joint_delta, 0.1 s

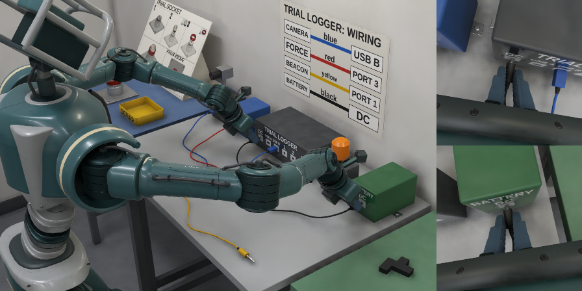R joints 87 47 -107 75 -109 43 40, 651 -328 48, 56 1 -83, 1 -100 -1, 13. L joints 87 22 -106 74 -119 55 66, 651 117 49, 55 1 -84, 1 -100 0, 13. Torso joints 405. Base. Camera -324 -1304 1006, 45 75 -49, 84 -54 -6

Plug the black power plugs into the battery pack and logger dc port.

R494475508452525496467487 L495482506455513489472487 B500500500
